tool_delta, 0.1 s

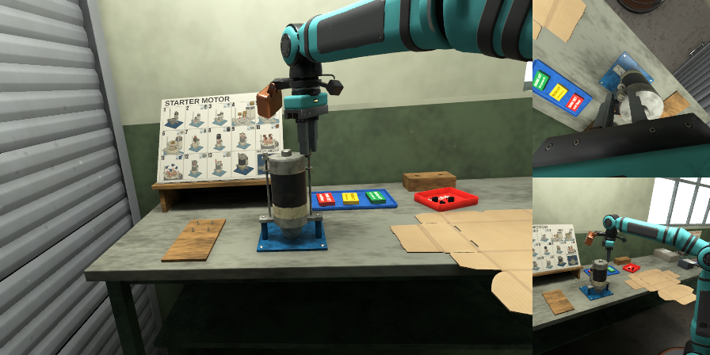R 88 147 729, 0 100 0, -65 0 -76, 24. Camera 385, -2 28 96, 100 8 0

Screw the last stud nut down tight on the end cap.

R500500500500500435500
